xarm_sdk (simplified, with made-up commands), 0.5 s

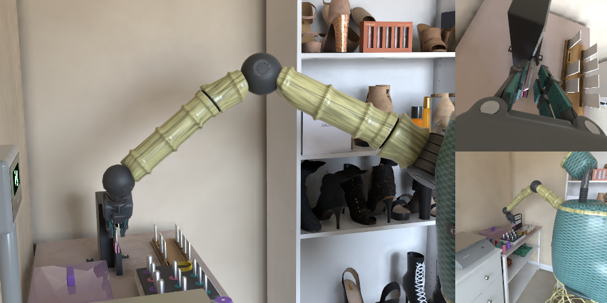R 851 -675 140, -4 -67 -74, -100 7 -1, 22. Base. Camera 1083 946 605, -34 -93 -15, -94 34 -1
arm.set_servo_cartesian([851.0, -674.9, 139.7, -179.5, -41.9, -94.3])
arm.set_gripper_position(167)
base.move(0.0, 0.0, 0.0)

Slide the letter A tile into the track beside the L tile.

arm.set_servo_cartesian([834.0, -654.2, 169.7, -179.5, -41.9, -94.3])
arm.set_gripper_position(227)
base.move(0.1, 0.0, 0.0)
